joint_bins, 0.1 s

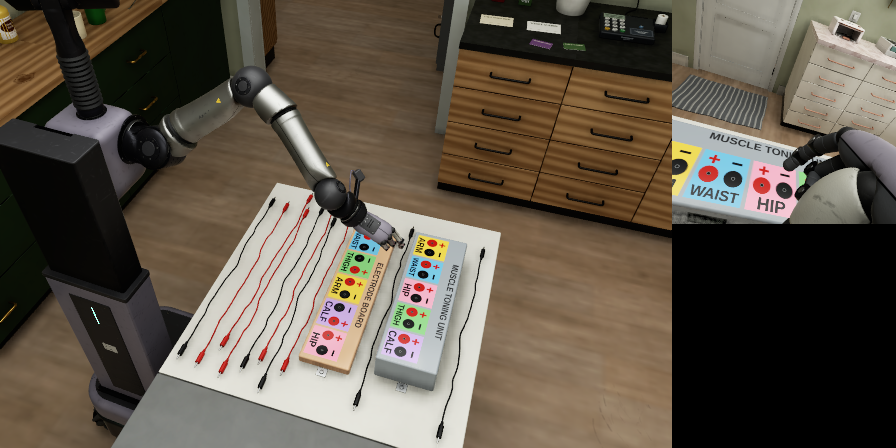R joints 151 44 -94 91 -79 34 132, 106 -723 205, 45 -15 -88, -32 -95 0, 49, tips 13 -4 104, 13 77 103, 5 36 62, -9 34 56. Torso joints 778. Base. Camera -842 -940 1185, 68 25 -69, 35 -94 1

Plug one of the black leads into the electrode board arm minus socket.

122 127 140 124 126 120 135 110 128 132 124 128 125 127 128 128 128 128 128 128 128 128 128 128
